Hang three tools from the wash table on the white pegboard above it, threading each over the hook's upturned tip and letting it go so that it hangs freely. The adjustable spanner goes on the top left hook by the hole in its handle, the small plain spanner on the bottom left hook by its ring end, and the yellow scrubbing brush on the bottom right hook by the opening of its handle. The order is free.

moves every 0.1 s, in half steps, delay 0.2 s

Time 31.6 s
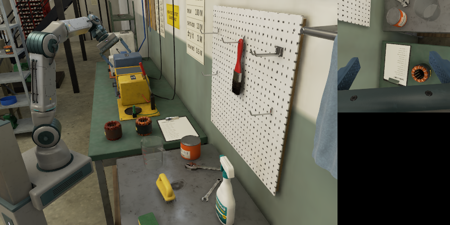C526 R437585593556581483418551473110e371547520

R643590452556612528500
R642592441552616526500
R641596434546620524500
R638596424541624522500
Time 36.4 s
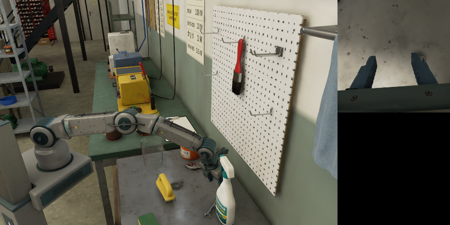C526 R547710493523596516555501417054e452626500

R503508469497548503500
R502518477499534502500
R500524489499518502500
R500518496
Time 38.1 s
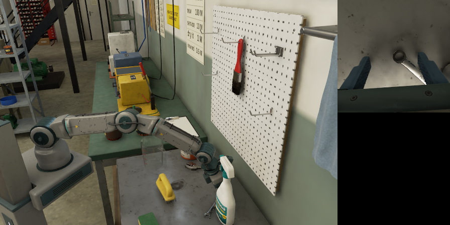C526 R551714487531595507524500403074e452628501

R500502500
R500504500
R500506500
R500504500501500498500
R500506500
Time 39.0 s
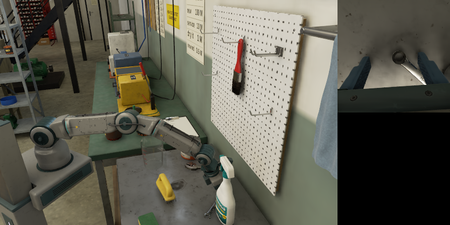C526 R551716486532594508524500403074e452629501

R500500500
hold
hold
hold
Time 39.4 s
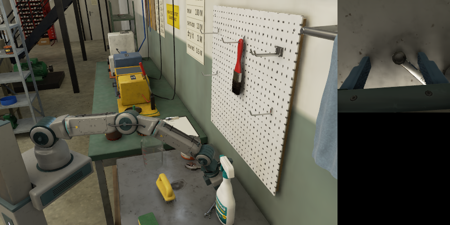C526 R551716486532594508523500403074e452629500

hold
hold
R498500499500500500474
R498498499
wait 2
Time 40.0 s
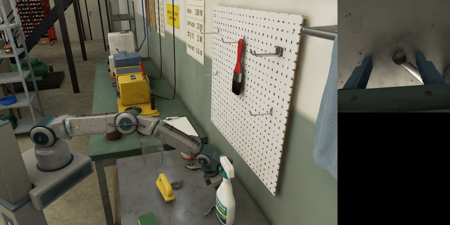C526 R551716486532594508524500403053e452629501

R499500502500500500484
hold
hold
R500498500500500500468
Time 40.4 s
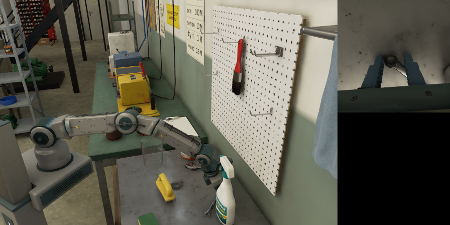C526 R551716487532594508524500403032e452628501

hold
hold
hold
hold
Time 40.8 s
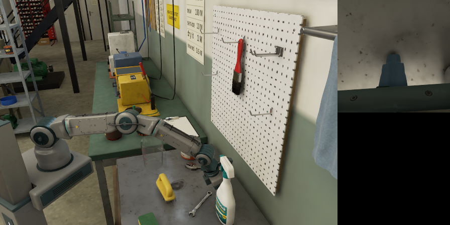C526 R551716487532594508524500403000e452628501

hold
R477480498500488500538
R453464495500474500500
R428466486500460500500
R420490480502452501500
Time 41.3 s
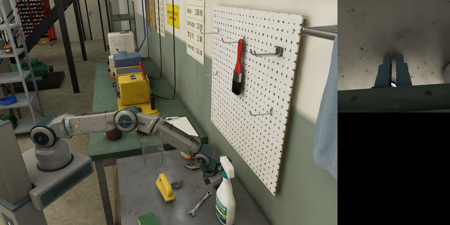C526 R546712486532594510532500405037e450620500

R429504469502448501500
R445508460503452499500
R465516463500464500500
R484522475500480500500
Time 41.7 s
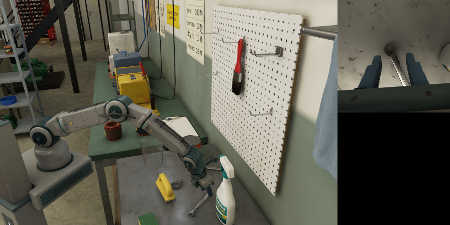C526 R533711481527594520559500419038e446609493

R495518490
hold
hold
hold
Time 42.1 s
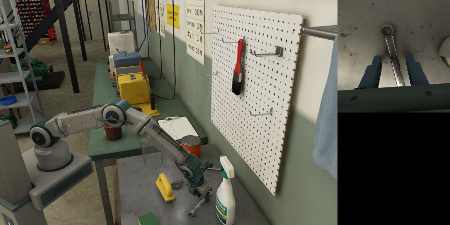C526 R530715477525594523569500427038e445611485

R500506500500486500500
R500510500500474500462
R501510498502480501500
hold
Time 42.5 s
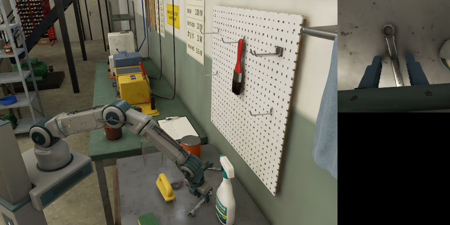C526 R530716477523594525575500434023e446613484

R498502499
hold
hold
R492462499
R485420499
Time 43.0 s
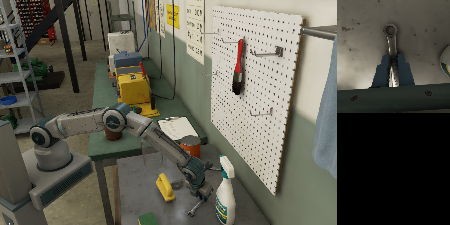C526 R530716477522594527577500436012e446614483

R480392501495502496500
R474396507491506495500
R469400520487510489500
R463402531485514484500
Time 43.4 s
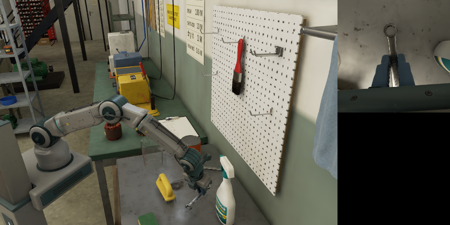C526 R528703476523594526576499435012e442603485

R457404539486516482500
R460404545490516481500
R466406551499514480500e421414532
R471406553506512479500e420426519
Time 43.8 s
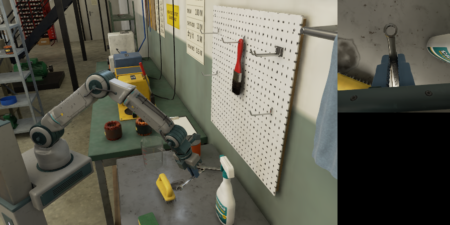C526 R520683482535593514569485430012e430580495

R478406558510510480500e423438516
R484406565510508480500
R490406571512508479500
R495408571513508477500
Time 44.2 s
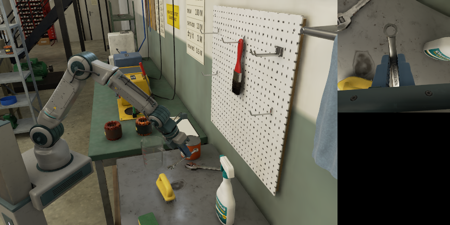C526 R514664493549586512559477423012e414564500

R501410571513508477500
R506410575514508480500
R512412580514508480500
R517412579515508478500
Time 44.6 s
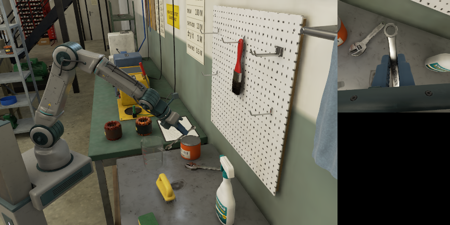C526 R513642509564575516550475417012e398554505

R523416579515508478500
R528418579515506478500
R531420582514506480500
R533424581514506480500
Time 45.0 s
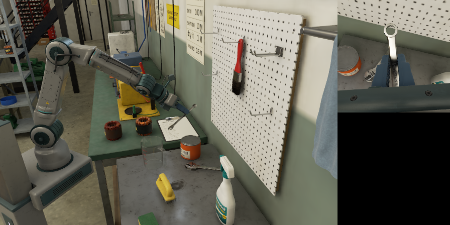C526 R516627523574564519542477412012e393552509

R538424585514504480500
R541428584516504480500
R543428585516504480500
R541432578513504482500
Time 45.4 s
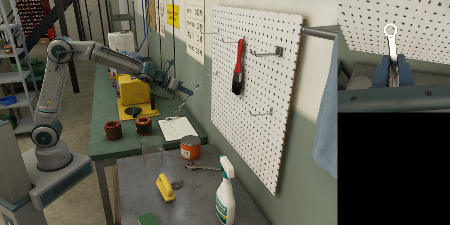C526 R523611540583551522536480409012e392552514

R526456550509502486500
R509482521
hold
hold
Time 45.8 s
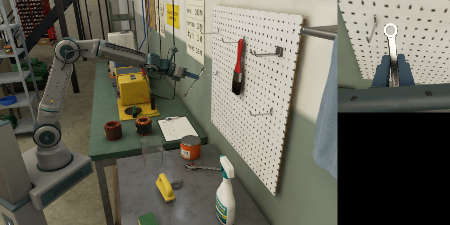C526 R530599556589538524532486406012e395554521

R495506519
R488512536
R487516546499500497500
R489518541
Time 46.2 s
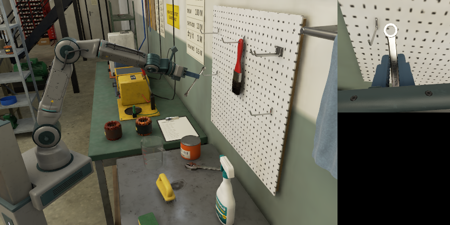C526 R530599556589538525532486406012e395554521

R497520525500502500500
R505518510501500503500
R507516505
R508514501
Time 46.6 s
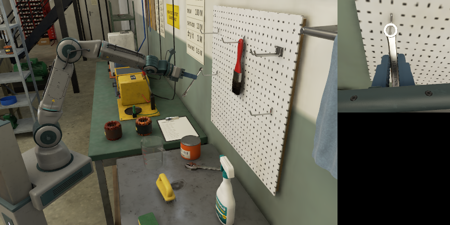C526 R528602564590537524531485406012e395555526

R507514503
R506514502
R506514500
R506514500
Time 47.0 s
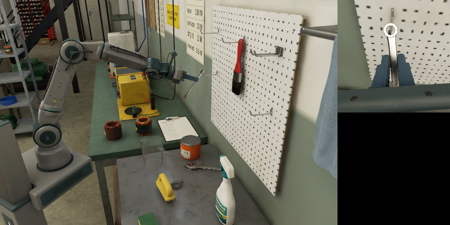C526 R530606565589538525532486406012e398556524

R508514501500500494500
R509512504501500487500
R509508499503502486500
R508506501504500484500
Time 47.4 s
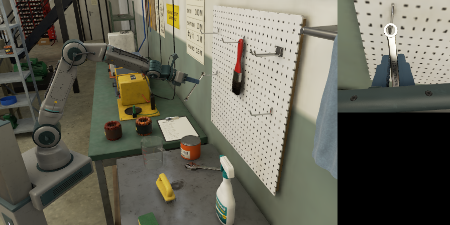C526 R531609565590536524532485406012e401557522

R507506503504500484500
R512508502503498482500
R514506503503498480500
R516506504504498478500
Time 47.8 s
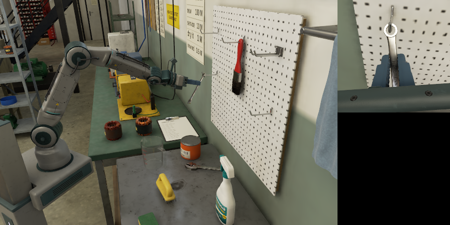C526 R533610565593526524529484406012e406559516

R518506505505498476500
R519508505507498477500
R526506510511500476500
R534504513516500474500
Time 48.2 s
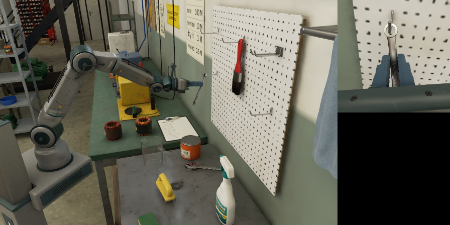C526 R537612566596509526528482406012e415565512

R537504516518500475500
R538506512518500475500
R536502514518500475500
R533504515518500475500
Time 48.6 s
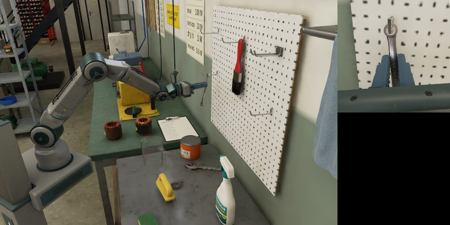C526 R543613568596492526525487404012e423572512

R527504513518500481500
R520506510516500487500
R509500505510500491500
R503500503
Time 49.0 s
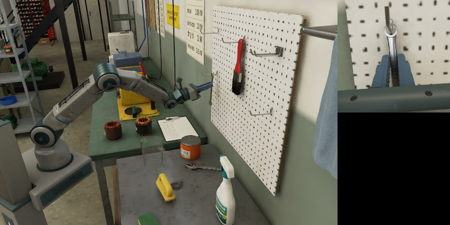C526 R550614571593472523524497403012e435585514

hold
hold
R498500499499500502524
hold
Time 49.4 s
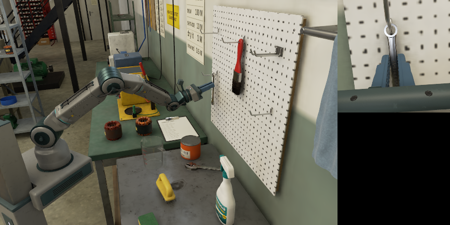C526 R551614572592469522523499403012e436587514

hold
hold
hold
hold
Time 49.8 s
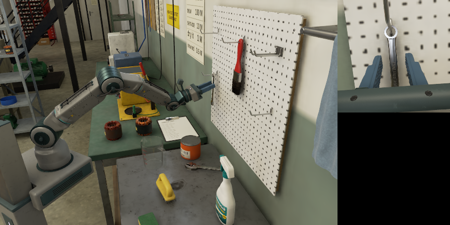C526 R551614572593469523524499403036e436586514

R469502490e483476500
R439508481500500506518e467454492
R418524467496500522500
R422546453493502540500
R441570437491502552500
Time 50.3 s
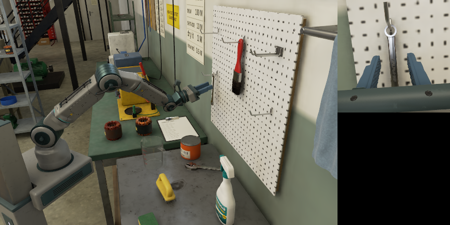C526 R545615570593471523524500403054e432582513

R463588428491500558500e451454454
R479602426492500561500e470476450
R488606429493502564500e482488463
R494608438492502561500e495496485
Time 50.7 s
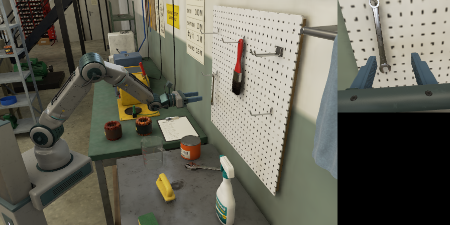C526 R533628559597503523523501403054e420569506

R500610444491502558500e508506507
R508616450492502555500e523518530
R514614456493502553500
R518610464492502548500
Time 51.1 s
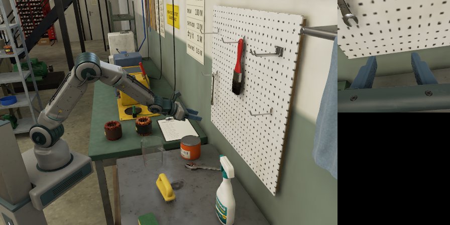C526 R531650545587545520520505402054e419569501

R521608472494504545500
R528608476493504540500
R535608481493504536500
R538606485490504531500e562604558
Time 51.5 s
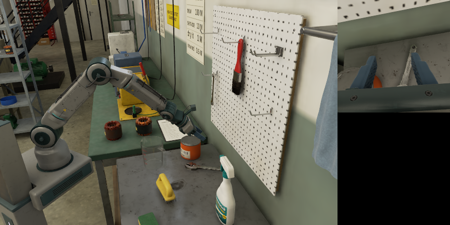C526 R535673537567572517517507402054e428577515

R541606488489504528500e560616544
R545604489489506524500e555628536
R543596495488506519500e548630527
R529560498492504510500e527586513
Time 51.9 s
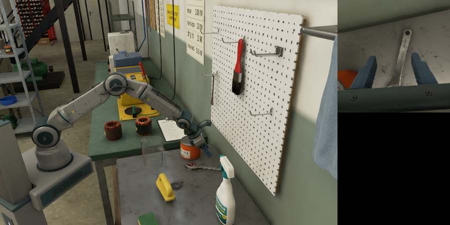C526 R543695534549587510513505401054e440597528

R511520500e509532505
R501498498
R498498499500500500500
hold
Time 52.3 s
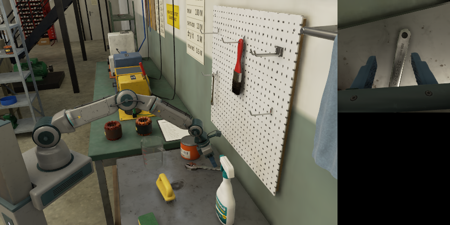C526 R549708534541591504510500400054e446616531

hold
R484506498502510507488
R467514498502522516500e496508526
R458520499505526521500e492520544
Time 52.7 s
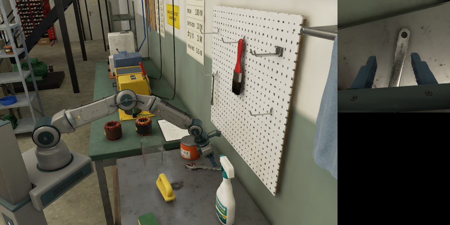C526 R549708534540591504509500400054e446616532

R458520503505524521500e489532556
R467518502502518516500e490532548
R475520503501512509500e494524534
R482522502500506504500e497516518
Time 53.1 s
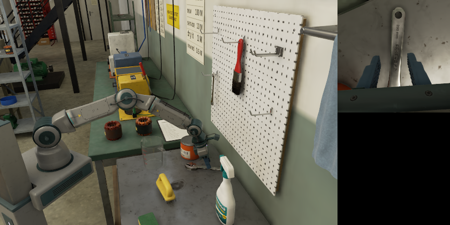C526 R541712533527596501492504400042e444620541

R489520502
R494512500
hold
R500500500
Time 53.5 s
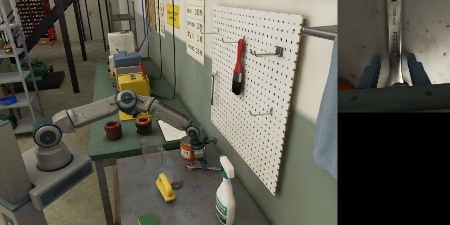C526 R537716534525597500488504401042e444623544

hold
R500500500500500500460
R500500500500500500460
R500500500500500500460
hold
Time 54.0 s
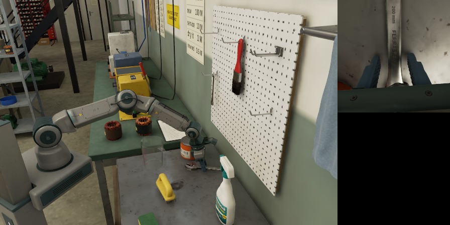C526 R537716534525597500488503401040e444623544

hold
hold
R494460500
R486418497
R480388497501500496500
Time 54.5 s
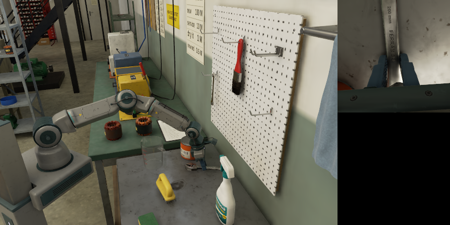C526 R537715534524597500488503401020e443621544

R472390494501498496500
R466392494505494493500
R460392493506492489500
R455392494508492486500
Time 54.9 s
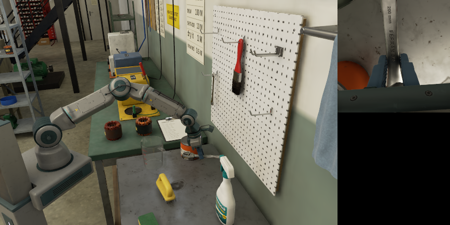C526 R532693533528596502490505401020e436602546

R455394496506490485500
R456394496504490484500
R461392496502490484500
R464390499501490481500
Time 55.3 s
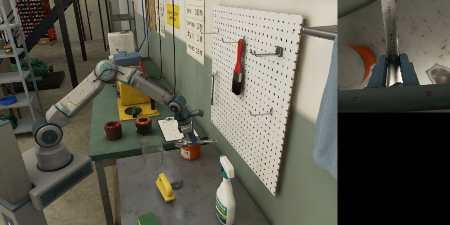C526 R524674532536593508497510401020e426585544

R466390500502490479500
R469390503502490479500
R473386503500492477500
R478386507498492476500
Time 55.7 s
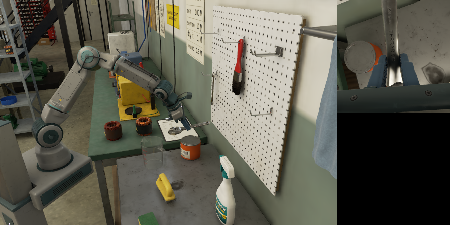C526 R517652532548587512505511401020e410568539

R479386509498490476500
R483384511498490476500
R488384510499490474500
R492384514497490473500
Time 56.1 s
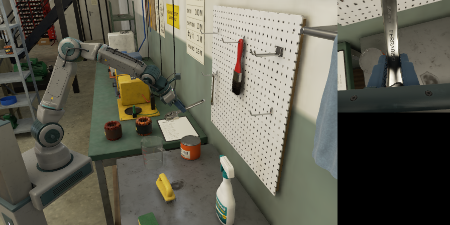C526 R512625533563576516514508401020e391555531

R495382518498492471500
R500382522498492471500
R503382520498492471500
R508382524496492471500
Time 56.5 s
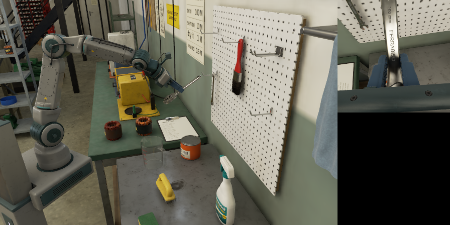C526 R510604536574564518521504402020e382550526

R512384526496492471500
R516384530496492471500
R518384531496492471500
R523386535495494468500
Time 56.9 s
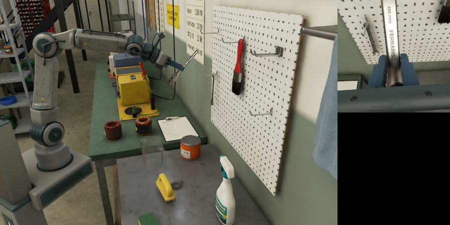C526 R512581541585549522526497404020e375548521

R525386535495494468500
R529388537494496470500
R528396532496496471500
R517434522
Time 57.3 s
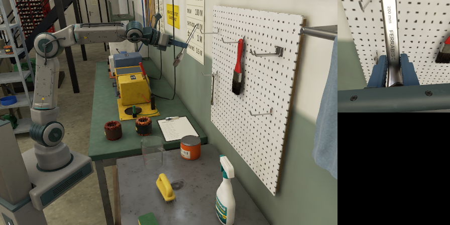C526 R518554549593529524529486405020e377549524

R505474508499498491500
hold
R498498499
hold
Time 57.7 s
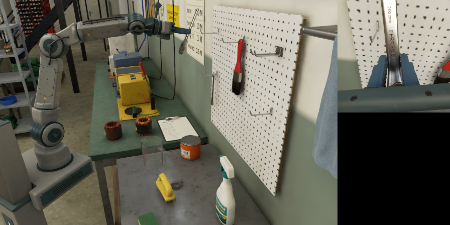C526 R520546552594521525529483406020e379550525

hold
R491516514499500515500
R483534528496502526500
R481546540494502532500
R484546537492502531500
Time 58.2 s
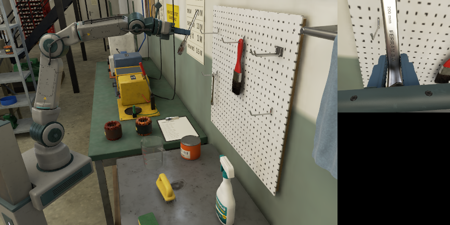C526 R519549554592530525531484406020e379550528

R493544523494502528500
R503536514495500519500
R506522507498500510500
hold
